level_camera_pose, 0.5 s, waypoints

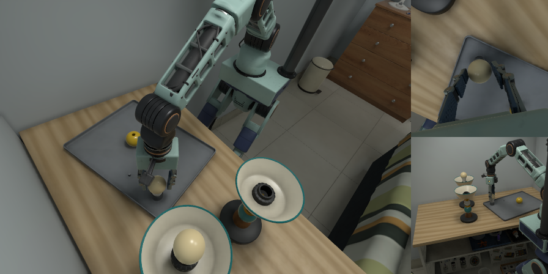R -46 579 299, -1 100 0, -99 -1 -12, 59. Camera 667, 13 75 65, 99 -17 0
R489645325499600500401499488059

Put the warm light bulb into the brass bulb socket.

R488645325499600500401499489042
